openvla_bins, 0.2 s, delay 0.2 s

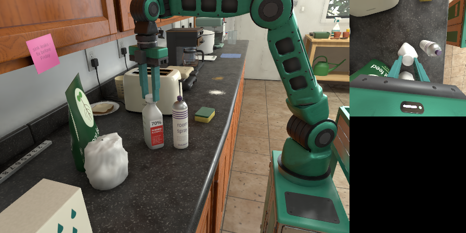R -83 -70 828, 2 90 43, 79 25 -56, 38. Camera 486, -4 -90 -43

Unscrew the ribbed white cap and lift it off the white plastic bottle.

128 128 128 124 55 93 57
